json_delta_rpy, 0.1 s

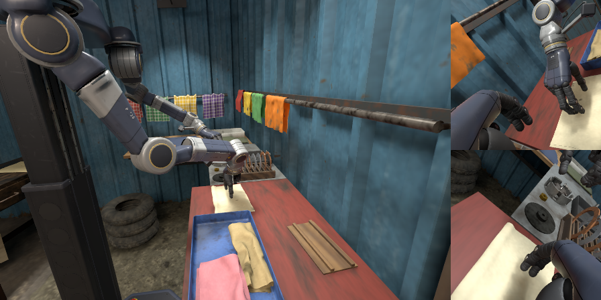R 440 135 857, 0 0 -100, -4 100 0, 60, tips 15 9 125, 24 84 125, 6 85 125, -10 40 66, -21 39 59. L 403 316 972, 27 -27 -93, -66 65 -38, 45, tips 15 -17 124, 24 -77 125, 6 -77 125, -10 -40 66, -21 -39 60. Base. Camera 359 -689 1290, 8 95 -29, 99 -10 -5

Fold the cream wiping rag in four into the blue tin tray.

{"right": {"position": {"x": -1.1, "y": 0.3, "z": -6.1}, "rotation": {"roll": 0.0, "pitch": 0.2, "yaw": 0.2}}}
